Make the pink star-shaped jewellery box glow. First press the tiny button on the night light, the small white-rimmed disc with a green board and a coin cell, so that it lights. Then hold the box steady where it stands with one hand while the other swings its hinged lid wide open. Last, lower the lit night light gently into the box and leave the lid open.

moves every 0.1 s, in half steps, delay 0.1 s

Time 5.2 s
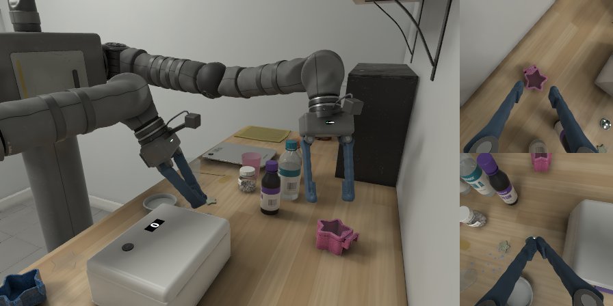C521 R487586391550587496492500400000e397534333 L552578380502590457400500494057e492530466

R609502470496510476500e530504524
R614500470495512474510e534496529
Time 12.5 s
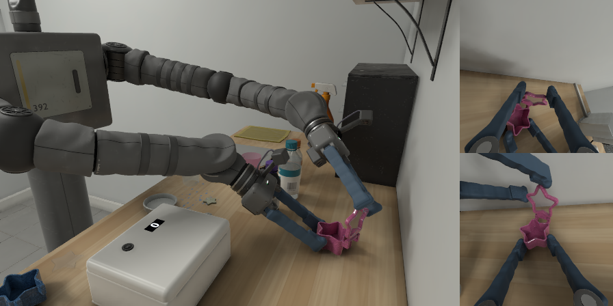C521 R548596374579557478474499404047e420539360 L566575365529552420442443442046e498538486

L508500492504488505500
hold
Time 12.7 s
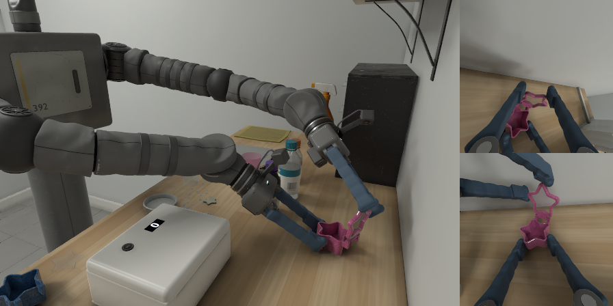C521 R548596374579557478474499404047e420539360 L566575364533554423446444438046e498536484

hold
hold
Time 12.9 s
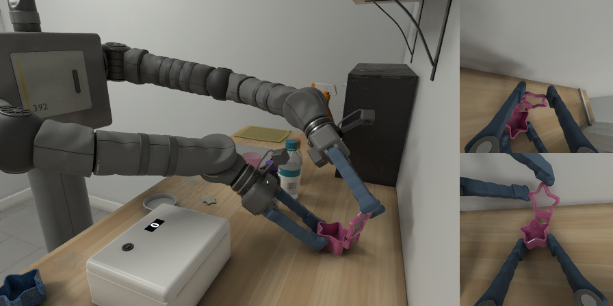C521 R548595374580557478474500403047e420539360 L567575364533555424447444436046e498535483

R501502502503500501514 L499498498499500503514
hold
hold
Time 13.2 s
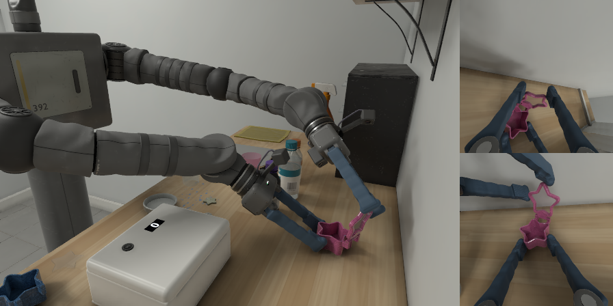C521 R548596374579557478474500403047e420539360 L567575364533555424447444436046e498535483

L500500500
R499500498500500500500
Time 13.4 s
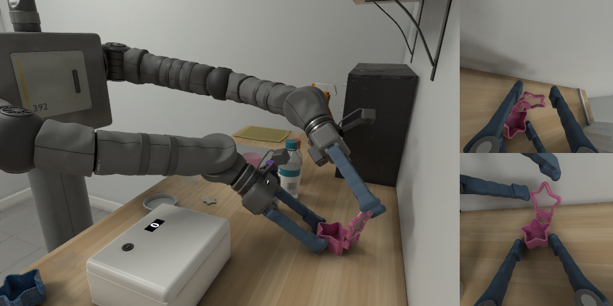C521 R548596375579557479474500403061e420539360 L567574364533555423447444437060e498535482

hold
R493496499 L499496507
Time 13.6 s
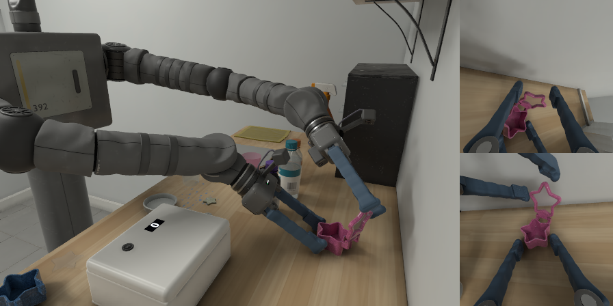C521 R548596375579557479474500403061e420539360 L567575364533555423447443437060e498535482

R480482504 L492482521
R463472510501500502500 L488470538503500497500
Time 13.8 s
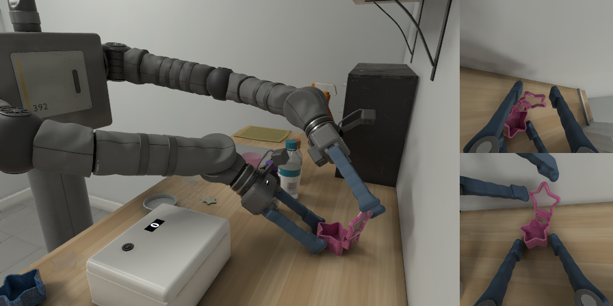C521 R547595375579557479474500403061e420539359 L567574364533555423447443437060e498535483

R446468517501498506500 L486464552508502494500
R433474521502496514500 L489464564517506488500
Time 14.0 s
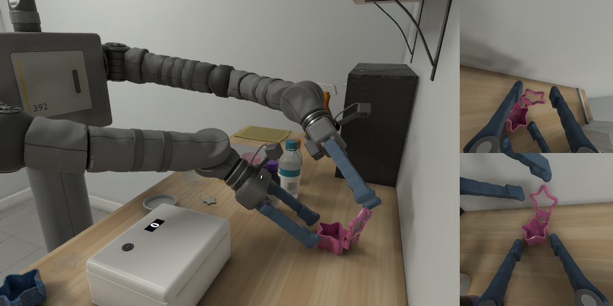C521 R544592376579557479474500403061e419538356 L565572368534556424447445436060e499534487

R417480530505492526500 L491464574525510483500
R403488538507490536500 L494466581532512479500
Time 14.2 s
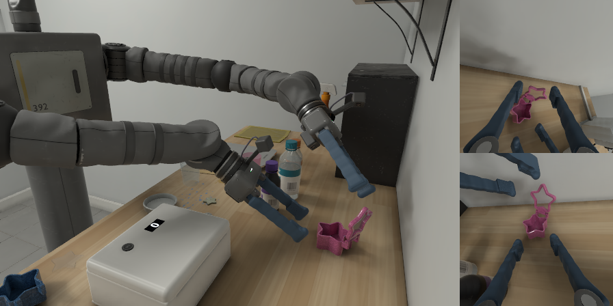C521 R537590378577561480475500403061e416534352 L564568374535558426444450434060e501530493

R396492541508490543500e483430470 L495470585536512478500
R393494540507490545497 L495474585536512478505
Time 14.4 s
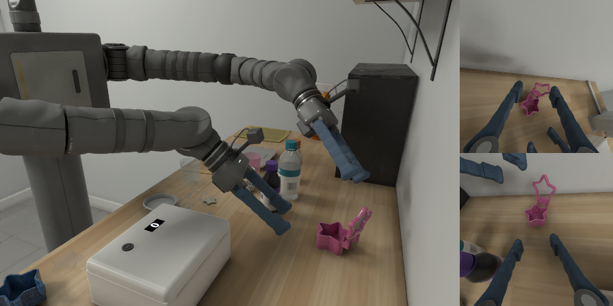C521 R529589381570569484478499402061e414530348 L564565381536563431438461432060e502525499

R391496541507490545500 L495478585536514478500
R391500541508488544496 L497480584536514478510
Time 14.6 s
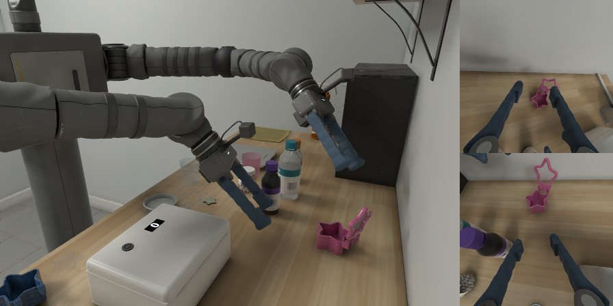C521 R519588384561578487481498402060e413523346 L563563389539567437433474431060e502520504

R390504539508488544500 L497482584536512478500
R390504539508488544500 L498486575532510479500
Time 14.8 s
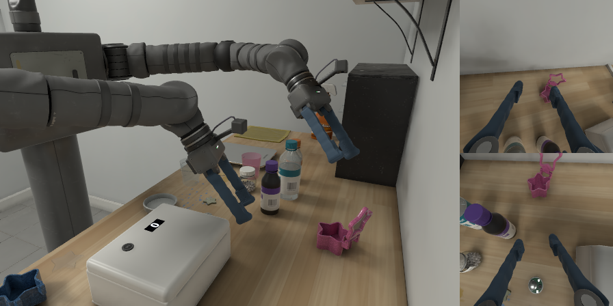C521 R509589388551586491485499401057e411519344 L563561397541571443429487431063e502516509

R389504542507488545500 L499492548520506487500
R405504537506490539500
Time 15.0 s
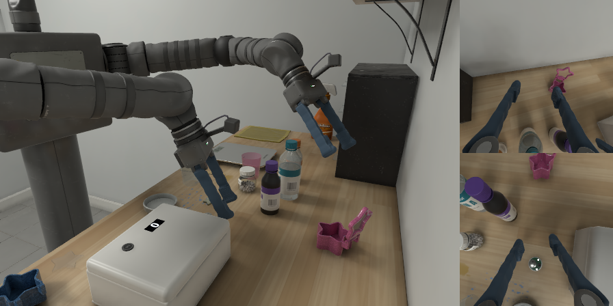C521 R500589392540592495489499401057e410516343 L563560404544573449426498433070e502512513

R440504522505494526500
R474502509503498512497
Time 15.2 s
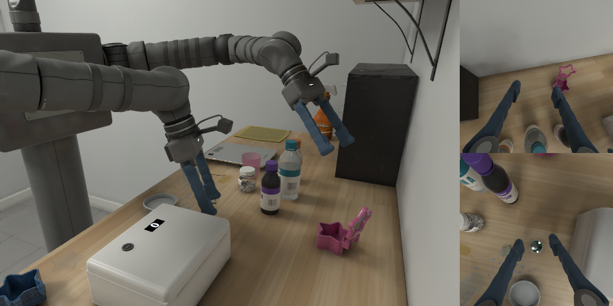C521 R491589395529596497492500400057e410513343 L563560405545574450426500433070e502511515

hold
R499500503501500502500
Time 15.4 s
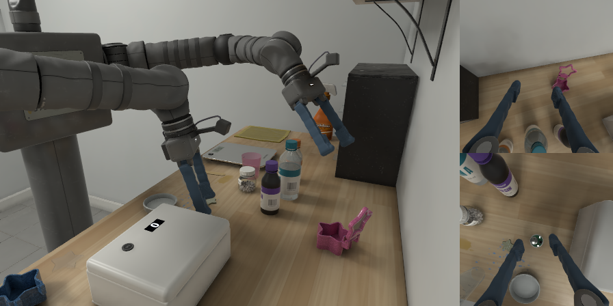C521 R489589395527596498492500400057e409513343 L563560405545574450426500433070e502511514

hold
hold
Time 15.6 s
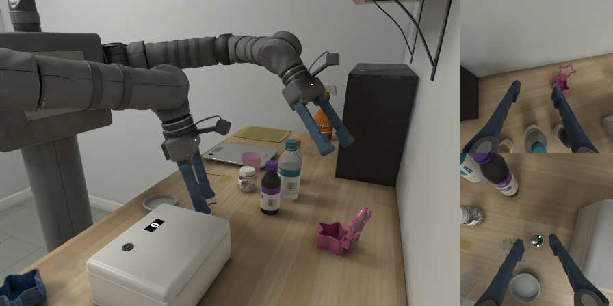C521 R489589395526596498492500400055e409513343 L563560405545574450426500433070e502511514

hold
hold
R513518499
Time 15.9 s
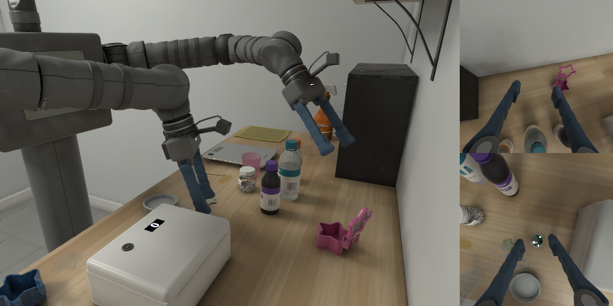C521 R489589396526597498492500400054e410513343 L563560405545574450426500433070e502511514

R521534498
R521542498 L500500500
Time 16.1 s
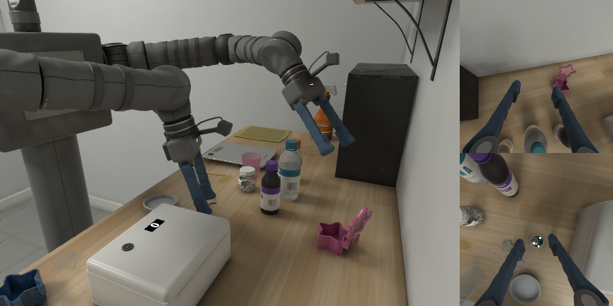C521 R490591395526597498492500400054e410513343 L563559405545574450426500433070e502511514

R511536500
R504528500
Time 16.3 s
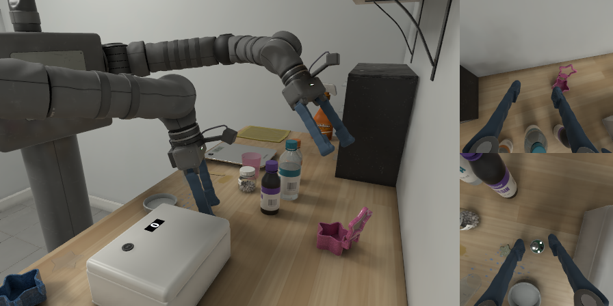C521 R492595395526597498492500400054e411516345 L563560405545574450426500433070e502511514

R502520499
R502510499
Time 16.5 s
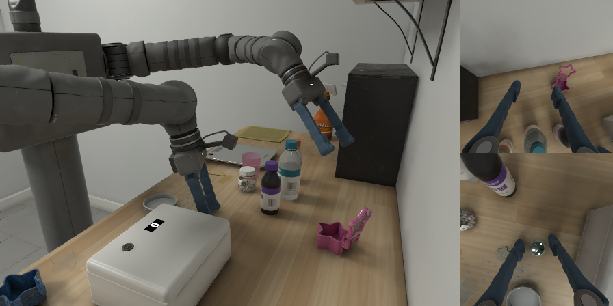C521 R493597395526597498492500400054e412518345 L563560405545574450426500433070e502511514

R500506500
hold
R500506500500500500490
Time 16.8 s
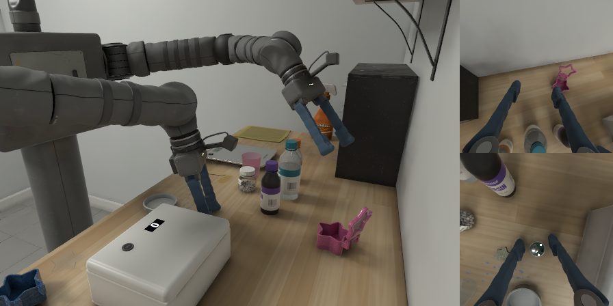C521 R493597395526597498492500400054e412518345 L563559405545574450426500433070e502511514

R500506500500500500490 L500500500
R500506500500500500490
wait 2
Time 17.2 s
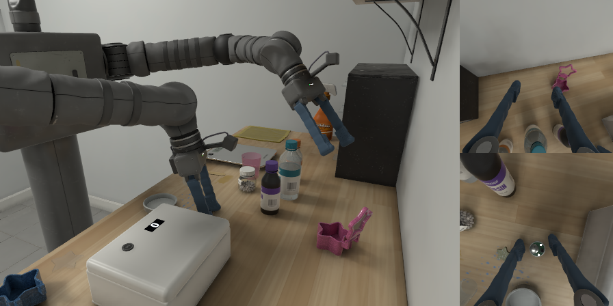C521 R493597395526597498492500400053e412518345 L563559405545574450426500433070e502511514

R500506500500500500485
hold
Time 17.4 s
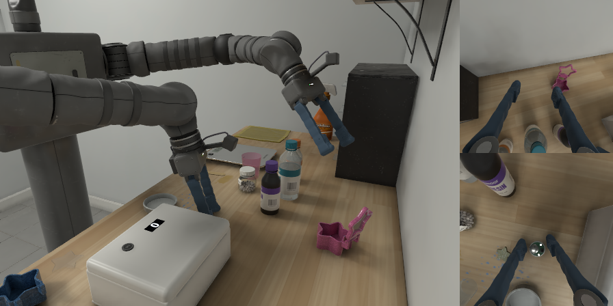C521 R493598395526597498492500400044e412518345 L563559405545574450426500433070e502511514

hold
hold
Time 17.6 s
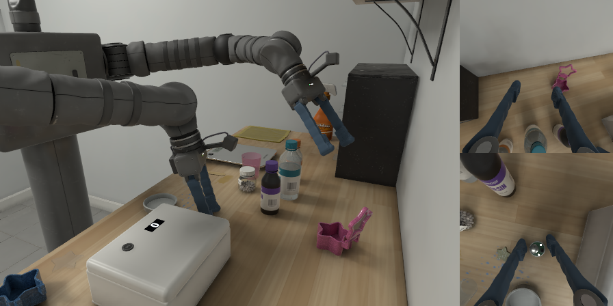C521 R493598395526597498492500400044e412518345 L563559405545574450426500433070e502511514

hold
hold
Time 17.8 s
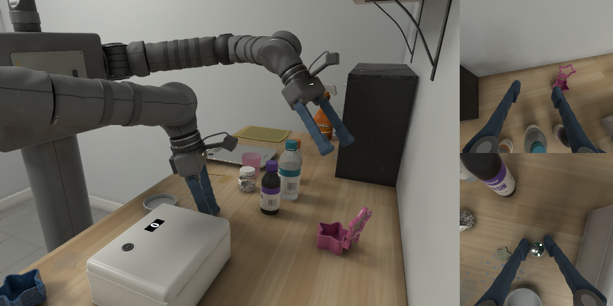C521 R493598395526597498492500400033e412518345 L563559405545574450426500433070e502511514

hold
R501498497
R501486497
R499474498
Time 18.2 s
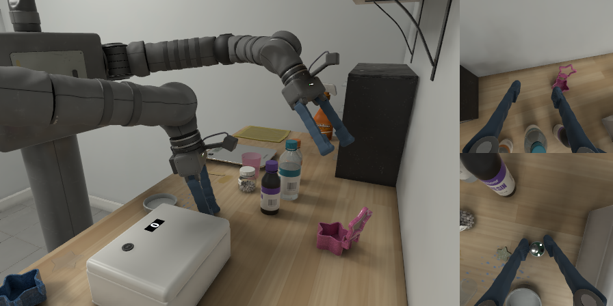C521 R493598395526597498492500400033e412518345 L563559405545574450426500433070e502511514

R500464500
R501470502
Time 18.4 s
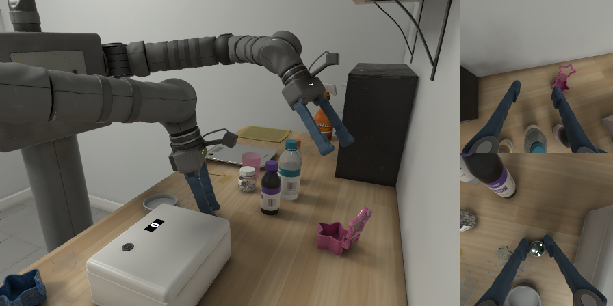C521 R493595395526597498492500400033e412517345 L563559405545574450426500433070e502511514

R500482500
hold
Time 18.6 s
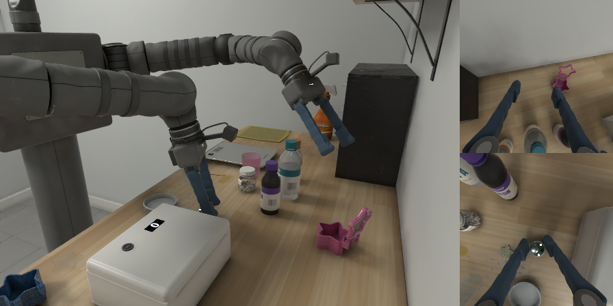C521 R493592395526597498492500400033e412515345 L563559405545574450426500433070e502511514

R500498500
hold
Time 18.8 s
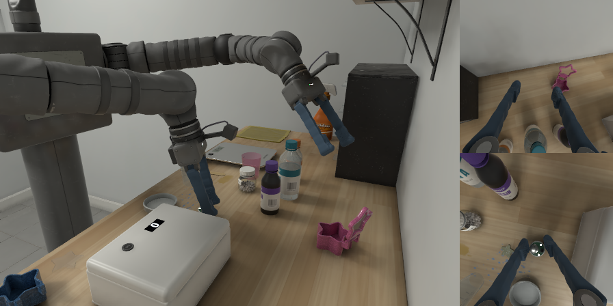C521 R493592395526597498492500400033e411515345 L563559405545574450426500433070e502511514

hold
R539490483498500486500
R578478468497500469500
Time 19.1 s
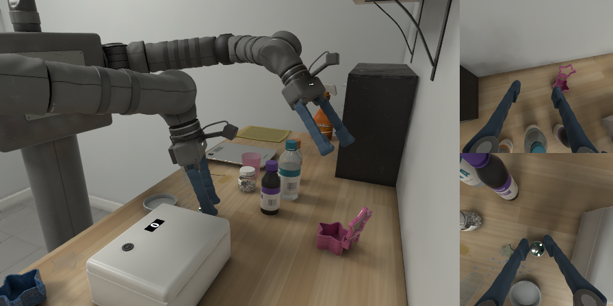C521 R493592395526596498492500400033e412515345 L563559405545574450426500433070e502511514

R605472456497500458500
R611470454497500453500
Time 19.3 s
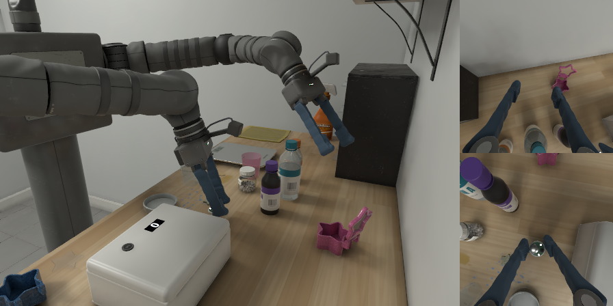C521 R501590392536593497492500400033e411515345 L563559405545574450426500433070e502511514

R611472454497500453500
R609474455495502454500
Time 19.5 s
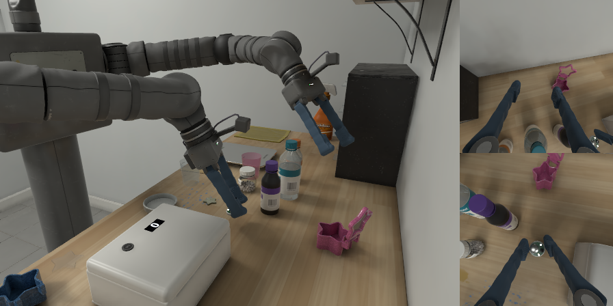C521 R511587388549587496492500400033e411517344 L563559405545574450426500433070e502511514

R607478456496502456500
R606480458496500456500
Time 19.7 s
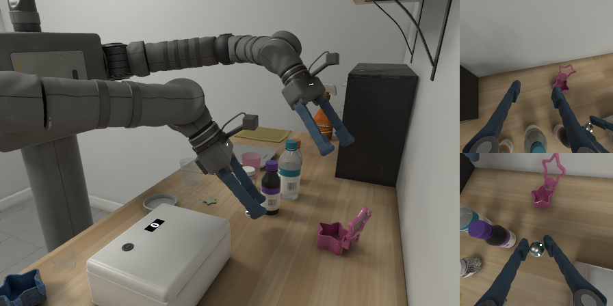C521 R521585383560580495492500400033e411520344 L563559405545574450426500433070e502511514

R603484457496500456500
R598486460496500456500
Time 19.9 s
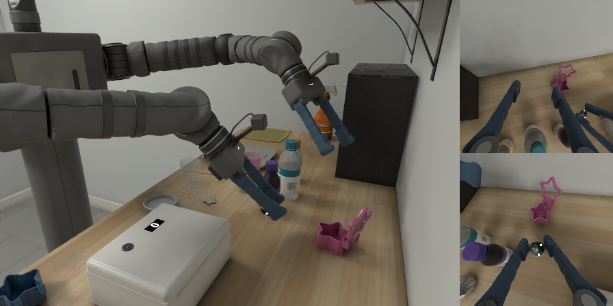C521 R530583380569572494492500400033e411524345 L563559405545574450426500433070e502511514

R567490473497500469500
R534496487
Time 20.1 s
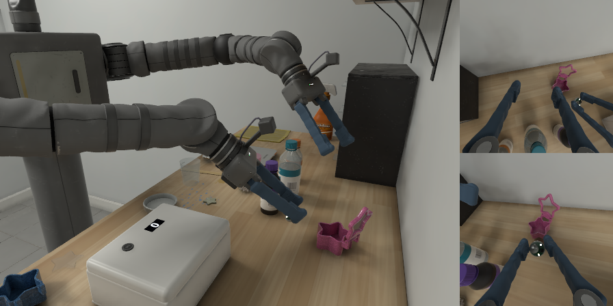C521 R539582376578563493491500400033e412529346 L563559405545574450426500433070e502511514

hold
hold
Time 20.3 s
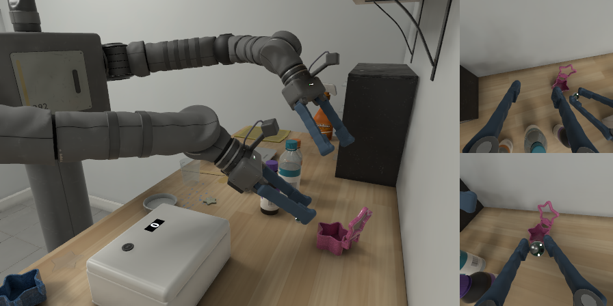C521 R541581375580559493492500400033e412532347 L563559405545574450426500433070e502511514

R500500500
R502498499
R520496496500504496500
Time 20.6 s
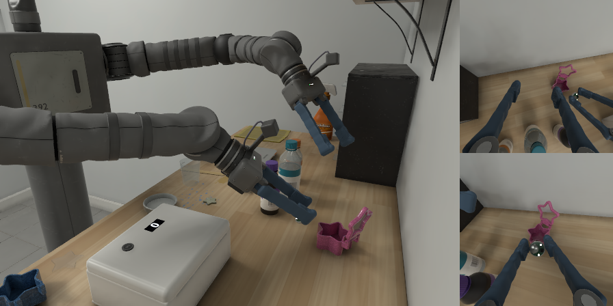C521 R541582375580559493491500400033e412533347 L563559405545574450426500433070e502511514

R541496493499508494500e524502531
R555496491499510492500
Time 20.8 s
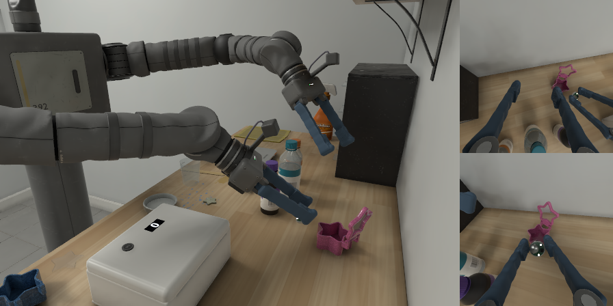C521 R542581375581559493491500400033e413533347 L563559405545574450426500433070e502511514

R559494490498510490500
R550502489499508492500
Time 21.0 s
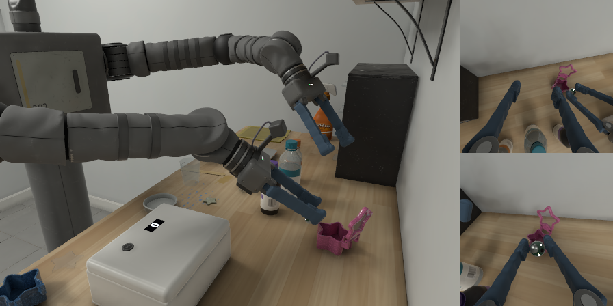C521 R547581374582557490488500401033e416533351 L563559405545574450426500433070e502511514

R540510491499506494500
R524520496
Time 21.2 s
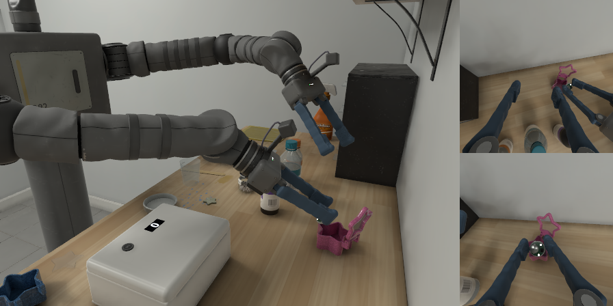C521 R552581373583555488485500401033e419534356 L563559405545574450426500433070e502511514

R512524497
R504524500499500498500
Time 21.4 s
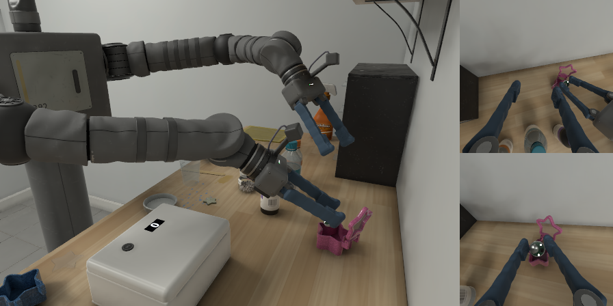C521 R554582373583554487484500401033e420536359 L563559405545574450426500433070e502511514

R502520499
R500518500
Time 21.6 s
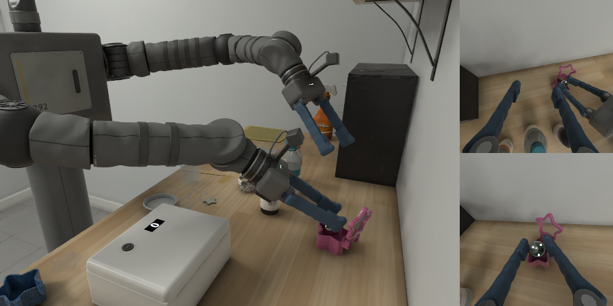C521 R555584373584553487484500401033e421537360 L563559405545574450426500433070e502511514

R500512500
hold
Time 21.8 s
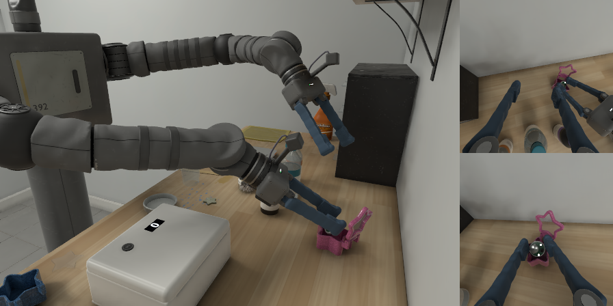C521 R555586373584553487484500401033e421539360 L563559405545574450426500433070e502511514

R500502500500500500510
R500502500500500500509
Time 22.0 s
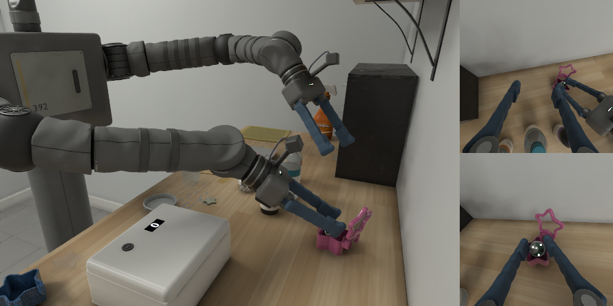C521 R555587373584553487484500401033e421539360 L563559405545574450426500433070e502511514

hold
hold
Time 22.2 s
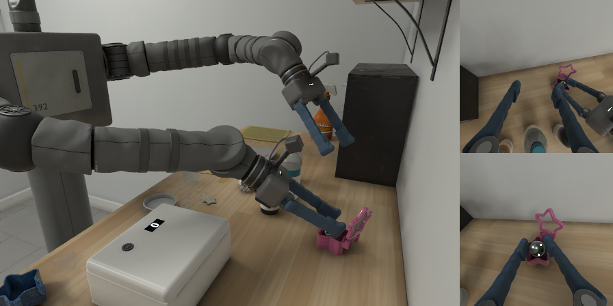C521 R555587373584553487484500401033e421539360 L563559405545574450426500433070e502511514

hold
hold
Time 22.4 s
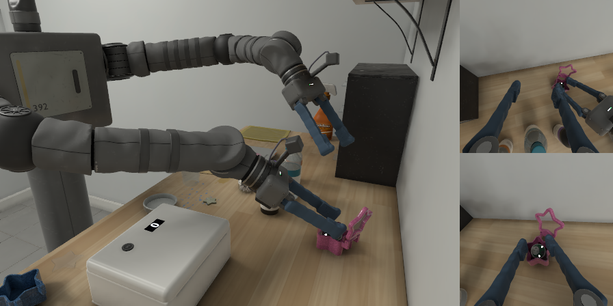C521 R555587373584553487484500401043e421539360 L563559405545574450426500433070e502511514

hold
hold
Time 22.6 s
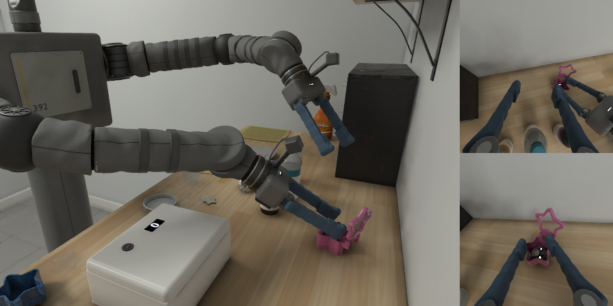C521 R555587373584553487484500401042e421539360 L563559405545574450426500433070e502511514

R484484503
R468468507501500502500
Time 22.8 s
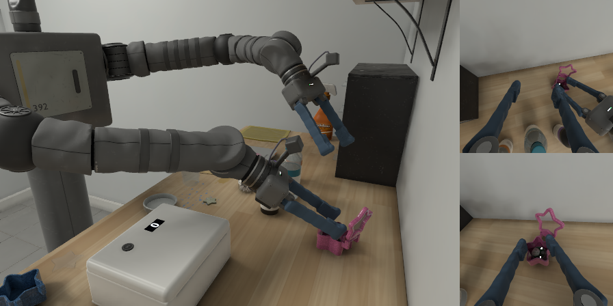C521 R555587373584553487484500401042e421539360 L563559405545574450426500433070e502511514

R450442515501498508500
R439426526504494518507
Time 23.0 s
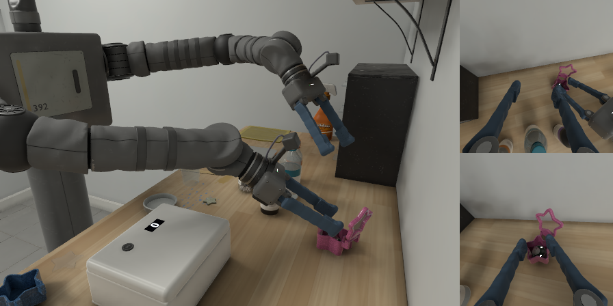C521 R553585373584553486484500401042e419538357 L563559405545574450426500433070e502511514

R430412535502492525500
R426408541503490531528e485392470
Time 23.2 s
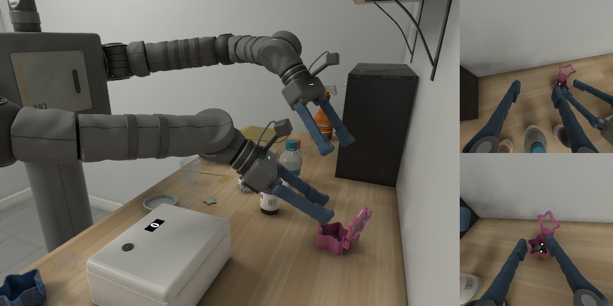C521 R548579375582556488485500401042e417532353 L563559405545574450426500433070e502511514

R421410545504490533500e485392480
R423418544504490533500e486400489
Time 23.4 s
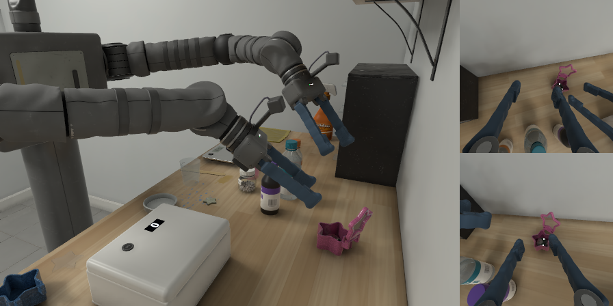C521 R541571378577563490488500401066e415524349 L563559405545574450426500433070e502511514

R444444531504492524500
R472472516
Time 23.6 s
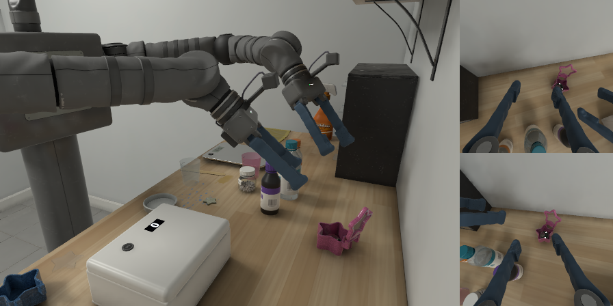C521 R534563382571570493491500400070e414514348 L563559405545574450426500433070e502511514

hold
hold
